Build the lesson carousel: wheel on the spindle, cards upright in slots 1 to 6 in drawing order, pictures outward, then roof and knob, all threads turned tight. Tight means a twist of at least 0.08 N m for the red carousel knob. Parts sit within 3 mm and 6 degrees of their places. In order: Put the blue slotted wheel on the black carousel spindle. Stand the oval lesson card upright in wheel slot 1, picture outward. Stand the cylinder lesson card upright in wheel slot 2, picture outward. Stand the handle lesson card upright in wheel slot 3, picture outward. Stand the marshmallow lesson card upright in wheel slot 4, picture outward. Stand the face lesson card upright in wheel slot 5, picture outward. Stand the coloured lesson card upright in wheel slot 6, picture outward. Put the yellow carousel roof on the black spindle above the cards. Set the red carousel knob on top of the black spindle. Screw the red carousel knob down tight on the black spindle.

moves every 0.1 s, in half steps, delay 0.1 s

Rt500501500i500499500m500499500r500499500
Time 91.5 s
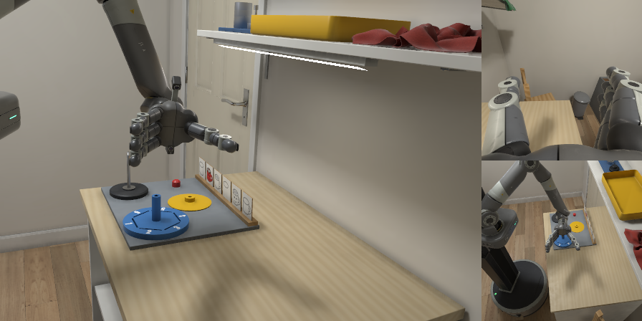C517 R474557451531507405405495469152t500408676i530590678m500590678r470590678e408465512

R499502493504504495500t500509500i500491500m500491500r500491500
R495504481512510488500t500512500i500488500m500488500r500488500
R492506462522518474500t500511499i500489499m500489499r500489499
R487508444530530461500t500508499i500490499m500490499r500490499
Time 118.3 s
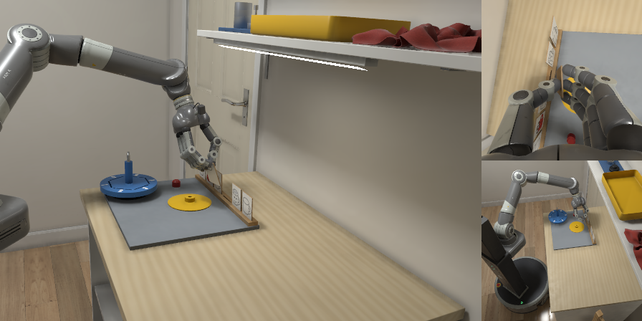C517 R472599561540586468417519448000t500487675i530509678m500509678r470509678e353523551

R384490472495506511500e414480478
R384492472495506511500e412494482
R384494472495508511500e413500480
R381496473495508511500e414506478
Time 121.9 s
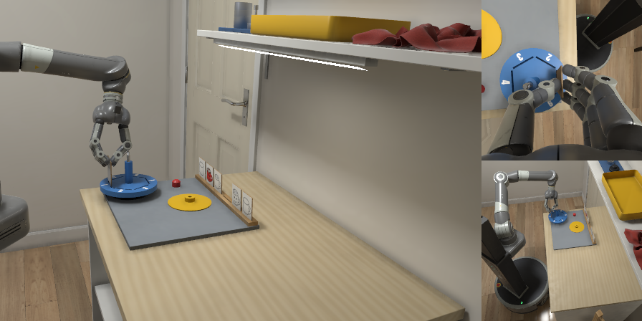C517 R403606572502590457407486465000t500487675i530509678m500509678r470509678e318532550

R502506496
R502502496498500499500
R499504502494500498500
R498508506491500496500
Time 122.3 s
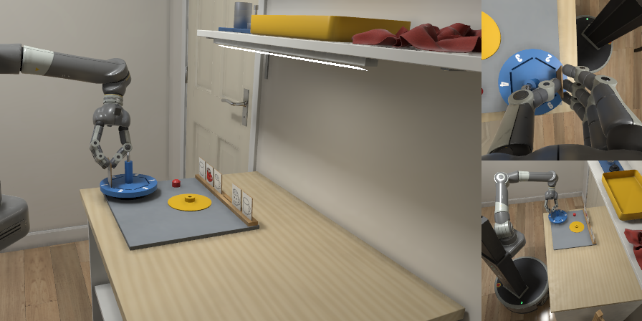C517 R403607572504589454407486466000t500487675i530509678m500509678r470509678e318534551

R499508508491498496500
R495508507494490493500
R494510504501478487500
R493506501504480491500
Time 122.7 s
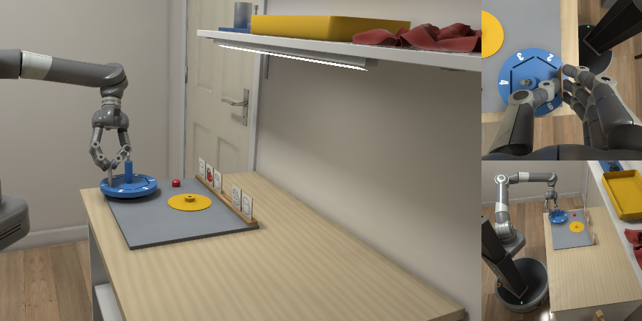C517 R402609574514587452410491456000t500487676i530510678m500509678r470509678e313538550

R498500499502492496500
hold
hold
R498500499r500499500
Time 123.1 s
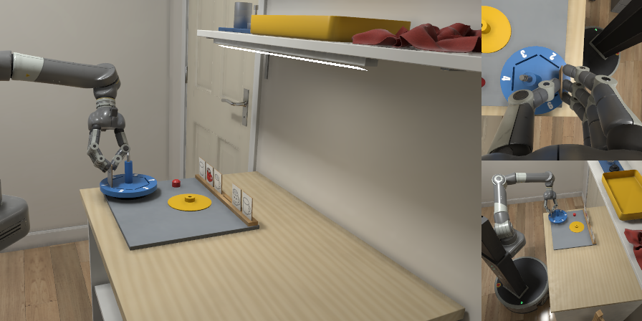C517 R402609574516587453411492455000t500487676i530510678m500509678r470508678e311538550

Rt500502499i500499500m500498499
Rt500499500i500501500m500501500r500501500
Rt500498500i500502500m500502500r500502500
Rt500497500i500503500m500503500r500503500
Rt500496500i500504500m500504500r500504500
Rt500496500i500505500m500506500r500507500
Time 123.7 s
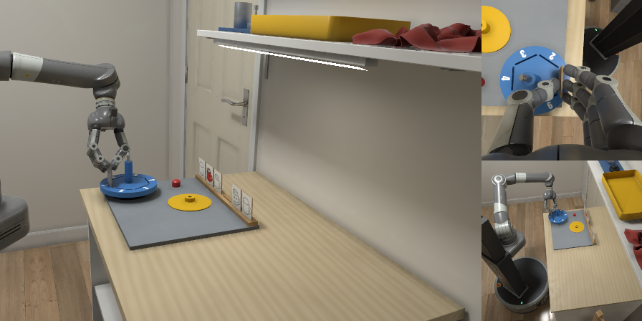C517 R402609573516587453411492455004t500484676i530512678m500511678r470510678e311538550

hold
hold
hold
hold
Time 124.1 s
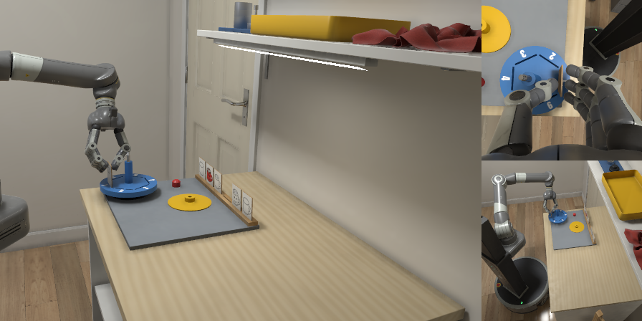C517 R402609573516587453411492455012t500481676i530516678m500517678r470516678e311538550

hold
R500480500
R500456500
R500434500
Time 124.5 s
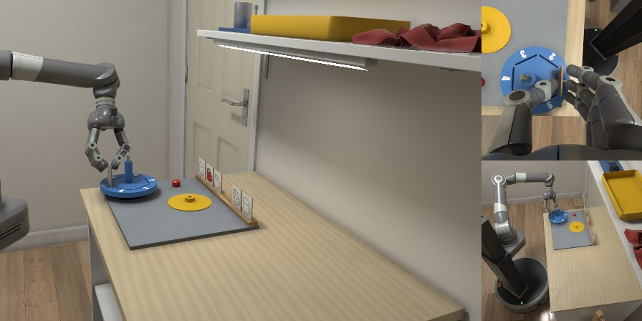C517 R402604574516587453411492455013t500481676i530517678m500517678r470517678e312536548

R504424502t500499500i500502500m500501500r500501500
R522434516502498496500
R548450531503496493500i500501500
R571470548505496489500
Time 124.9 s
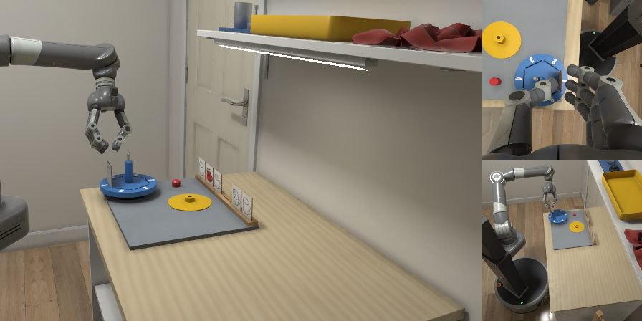C517 R405591576518587455412494454014t500480676i530518678m500518678r470518678e317530547

R586488558508494486500
R591504563509492484500
R591512563509492484500
R592520561509492484500
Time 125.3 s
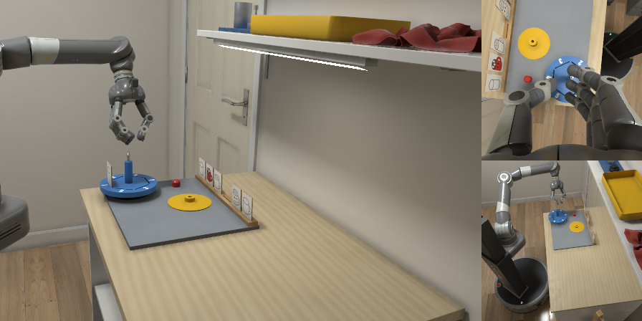C517 R427589590530587460414507449015t500480676i530518678m500518678r470518678e330536556

R590528560510492482500
R589532562510492482500
R589532562510492482500
R590534560510492482500
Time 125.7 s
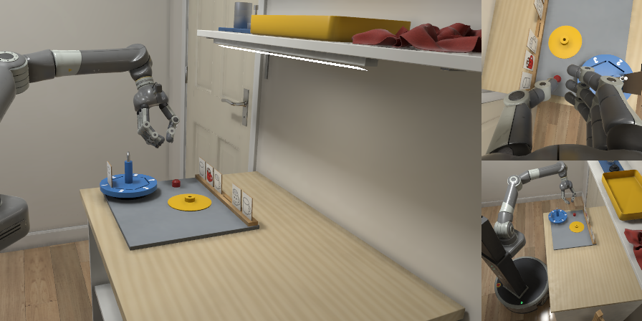C517 R445595602541585465417518447015t500480676i530518678m500518678r470518678e344547563

R586534558509492484500
R578534551507494488500
R568534540506496492500
R550530530
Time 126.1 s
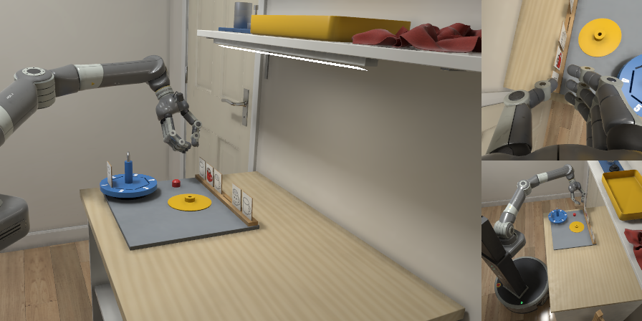C517 R464602614550581470422528445015t500480676i530518678m500518678r470518678e360556566

R533524520
R518514510
R506506502
hold
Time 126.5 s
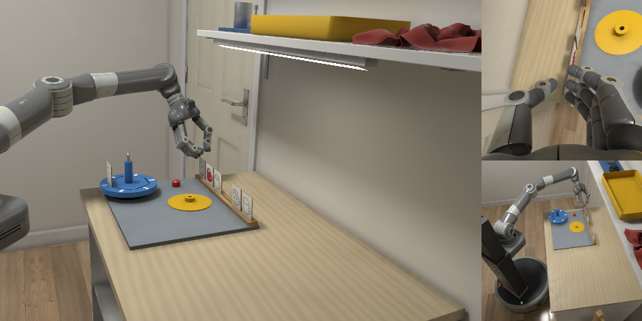C517 R470606617551581472422529444015t500480676i530518678m500518678r470518678e367559566

hold
R500520500500498500500t500501500m500499500
R500540500t500504500i500496500m500495500r500496500
R497546501t500505500m500494500r500495500
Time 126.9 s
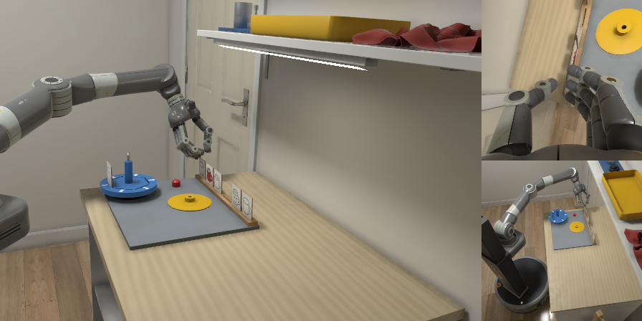C517 R470609617551581472423529444014t500480676i530518678m500517678r470518678e365560566

R497540501t500505500i500496500m500494499r500495500
R498522499t500505500i500495500m500494499r500495500
Rt500505500m500494500r500495500
R500500500502500501500t500500499i500495500m500501500r500495500
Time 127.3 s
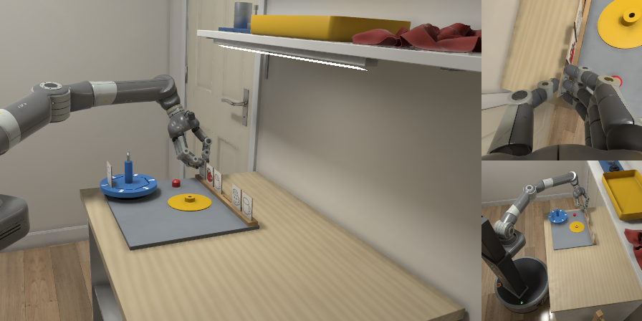C517 R470616617551581472423529444002t500485676i530512678m500511678r470511678e364563567

Rt500499500i500495500m500501500r500495500
Rt500504499i500499500m500497499r500499499
Rt500508498m500495499r500499499
R500496500t500510497i500500499r500499499
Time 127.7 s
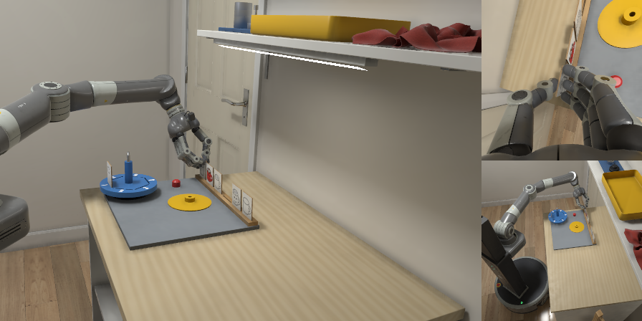C517 R470616617551582473423530444003t500484677i530510678m500510678r470510679e364563567

R500478500t500508497r500497499
R498458499i500497498m500495498
R482448490497496501500
R465448481497490503500i500497499m500494498r500497499
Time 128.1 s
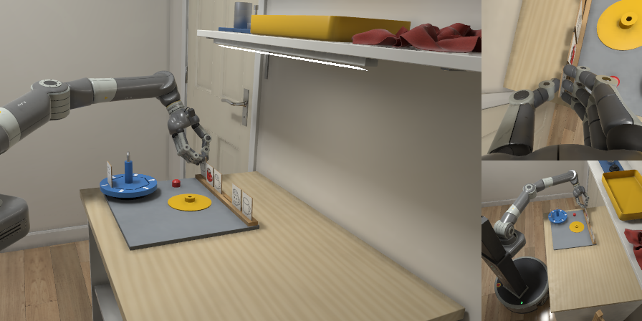C517 R469610617551582473423529443000t500488676i530511678m500510679r470509678e362558566

R437450464493486506500
R419456444489480511500
R429468422489478511500
R448480402489478511500
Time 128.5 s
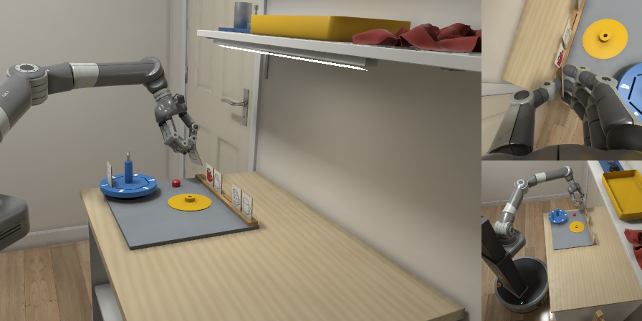C517 R455600607550583476430522432000t500488676i530510678m500510679r470509678e340545562

R464488391487478510500
R469490385487480510500
R471492383489480511500
R471492383489478511500
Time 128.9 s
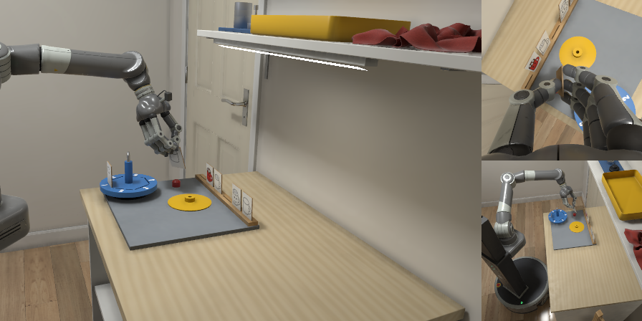C517 R445597580547585479444511418000t500488676i530510678m500510679r470509678e325529550

R463492387487478510500
R452494393487478510500e457434423
R431496406489476511500e450440413
R414498420489476511500e437456412
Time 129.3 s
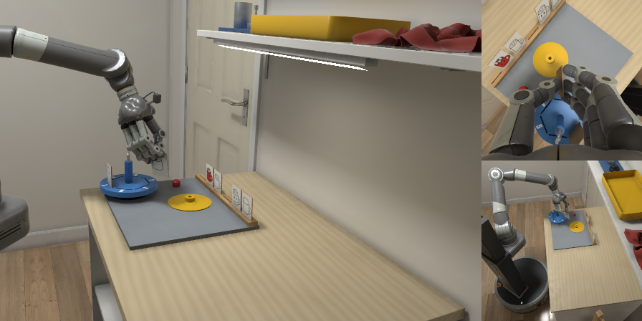C517 R434596557545587481460501408000t500488676i530510678m500510679r470509678e314514533

R402500460487476510500e438474421
R402506502487474510500
R434516537487474510500
R474526556489476511500
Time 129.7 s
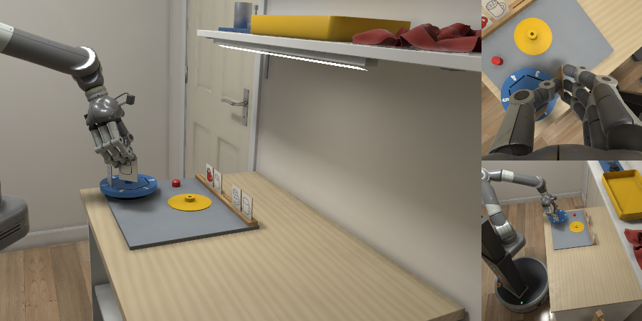C517 R415597554543589483477492403000t500488676i530510678m500510679r470509678e303511519

R497530549492484508500
R502526525498492506500
R499516508
hold
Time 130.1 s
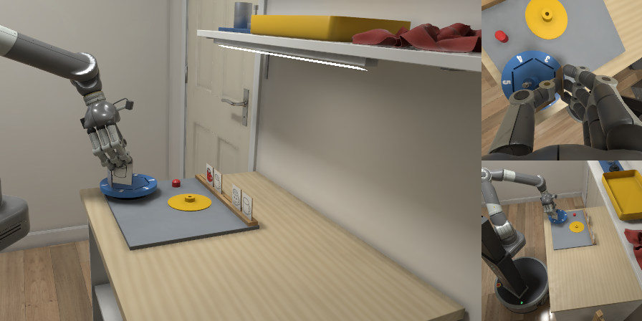C517 R414603562540590483488487402000t500488676i530510678m500510679r470509678e307511524

hold
Rt500504499m500494497
R502500501
R502506505496500498500
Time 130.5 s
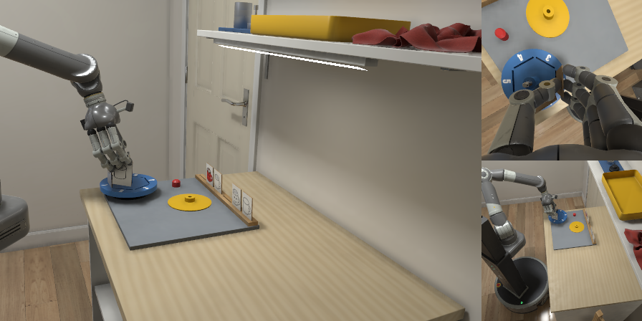C517 R414603562540590483488487402000t500487676i530510678m500509678r470509678e307511524

R501510509492500499500
R501508507
hold
hold
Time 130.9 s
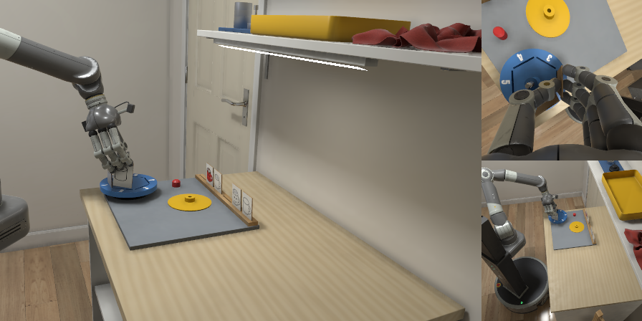C517 R414605563540589480488483402000t500487676i530510678m500509678r470509678e307513527

hold
R498500499504498500500
R500500496507496499500
R500500496504498500500
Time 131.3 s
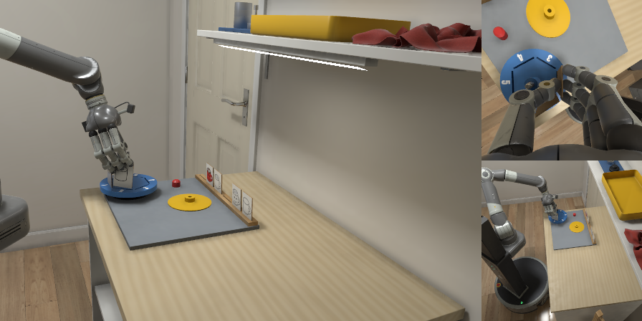C517 R414605563541590483490486402000t500487676i530510678m500509678r470509678e306512525

R500500500
hold
hold
hold
R502504501
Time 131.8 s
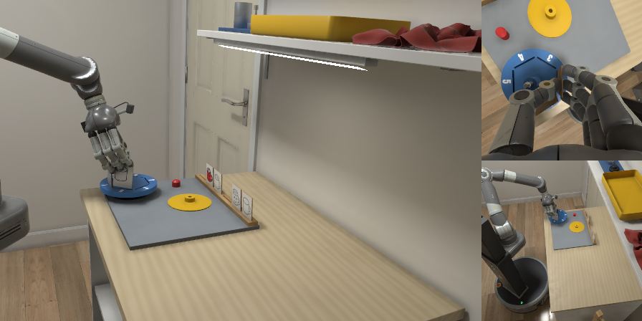C517 R414605563541590484490487401000t500487676i530510678m500509678r470509678e307512524

R502508501502500501500t500505498i500499500m500494497
R504508502
R504504500
R500504500500500496500
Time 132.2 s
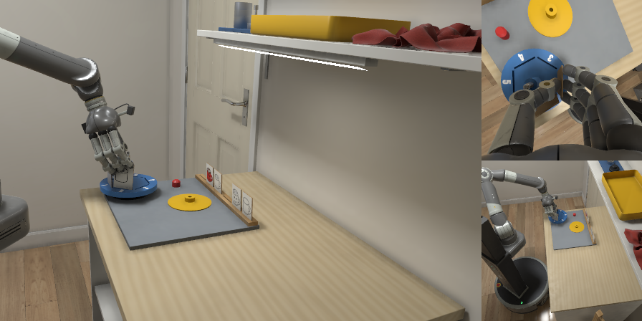C517 R415606563540590484490488401000t500487676i530510678m500509678r470509678e307512525

R494506499499500491500
R491508501500502489500
R491508501500500489500
R492508499503494493500
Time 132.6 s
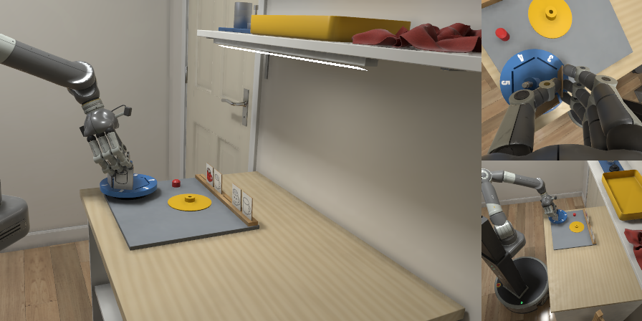C517 R414608563547587484488488401000t500487676i530510678m500509678r470509678e301516525

R494508498508486497500
R496506498507488499500e502480475
hold
hold
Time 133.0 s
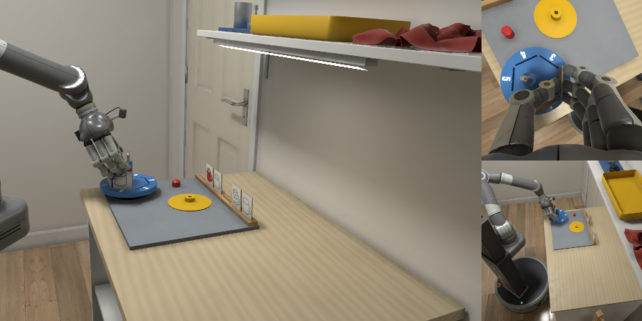C517 R413609563549587491495492400000t500487676i530510678m500509678r470509678e300514521

R500500500
Rt500504498m500495498r500499499
Rt500502499i500499500m500498499r500499500
Rt500499500i500501500m500501500r500501500
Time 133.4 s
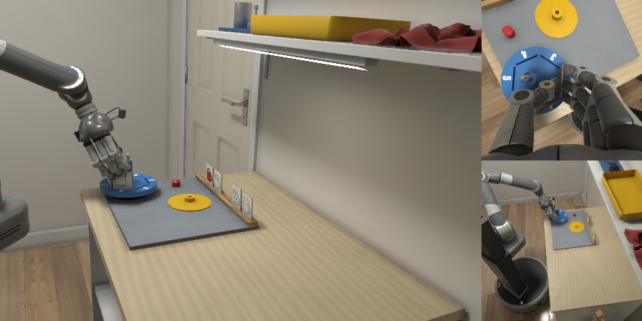C517 R413609563549586491495492400000t500486676i530511678m500510678r470509678e300514521

Rt500498500i500502500m500502500r500502500
Rt500497500i500504500m500503500r500504500
Rt500496500i500505500m500504500r500505500
Rt500495500i500505500m500506500r500506500
Rr500505500
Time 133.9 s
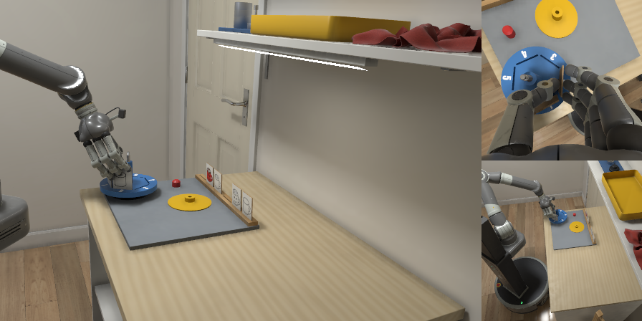C517 R413609563549586491495492400008t500483676i530515678m500514678r470514678e300514521

Rt500498500m500503500
hold
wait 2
Rt500506500i500495500m500495500r500495500
hold
